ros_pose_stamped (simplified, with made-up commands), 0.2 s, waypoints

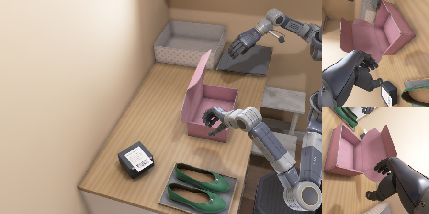R 451 -227 1046, 50 1 -87, 44 86 26, 67, tips 15 6 124, 21 88 126, 4 88 125, -13 89 122, -27 88 110. L 479 266 1019, 62 17 -77, -26 97 0, 33, tips 15 -23 124, 21 -71 125, 4 -71 125, -13 -71 122, -28 -73 110. Base. Camera 288 1150 2009, 30 -66 -69, -94 -33 -9
right_pose: {position: {x: 0.4510, y: -0.2270, z: 1.0457}, orientation: {x: 0.256, y: 0.932, z: 0.071, w: 0.247}}
right_gripper: {position: 0.0671}
right_thumb: {thumb_x: 0.0151, thumb_y: 0.0058, thumb_z: 0.1243}
right_index: {index_x: 0.0207, index_y: 0.0881, index_z: 0.1256}
right_middle: {middle_x: 0.0043, middle_y: 0.0877, middle_z: 0.1254}
right_ring: {ring_x: -0.0126, ring_y: 0.0891, ring_z: 0.1219}
right_little: {little_x: -0.0271, little_y: 0.0878, little_z: 0.1096}
left_pose: {position: {x: 0.4794, y: 0.2657, z: 1.0194}, orientation: {x: -0.123, y: 0.932, z: 0.047, w: 0.337}}
left_gripper: {position: 0.0332}
left_thumb: {thumb_x: 0.0150, thumb_y: -0.0225, thumb_z: 0.1241}
left_index: {index_x: 0.0207, index_y: -0.0706, index_z: 0.1254}
left_middle: {middle_x: 0.0041, middle_y: -0.0708, middle_z: 0.1254}
left_ring: {ring_x: -0.0125, ring_y: -0.0712, ring_z: 0.1218}
left_little: {little_x: -0.0275, little_y: -0.0730, little_z: 0.1095}
base: {forward: 0.0000, left: 0.0000, turn_left: 0.000}

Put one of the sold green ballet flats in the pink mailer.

right_pose: {position: {x: 0.4600, y: -0.2485, z: 1.0344}, orientation: {x: 0.200, y: 0.938, z: 0.021, w: 0.281}}
right_gripper: {position: 0.0675}
right_thumb: {thumb_x: 0.0153, thumb_y: 0.0058, thumb_z: 0.1242}
right_index: {index_x: 0.0207, index_y: 0.0883, index_z: 0.1256}
right_middle: {middle_x: 0.0043, middle_y: 0.0879, middle_z: 0.1255}
right_ring: {ring_x: -0.0126, ring_y: 0.0889, ring_z: 0.1219}
right_little: {little_x: -0.0280, little_y: 0.0909, little_z: 0.1090}
left_pose: {position: {x: 0.4798, y: 0.2656, z: 1.0187}, orientation: {x: -0.123, y: 0.932, z: 0.048, w: 0.337}}
left_thumb: {thumb_x: 0.0151, thumb_y: -0.0226, thumb_z: 0.1241}
left_index: {index_x: 0.0207, index_y: -0.0714, index_z: 0.1254}
left_middle: {middle_x: 0.0041, middle_y: -0.0705, middle_z: 0.1254}
left_ring: {ring_x: -0.0125, ring_y: -0.0713, ring_z: 0.1217}
left_little: {little_x: -0.0275, little_y: -0.0732, little_z: 0.1095}
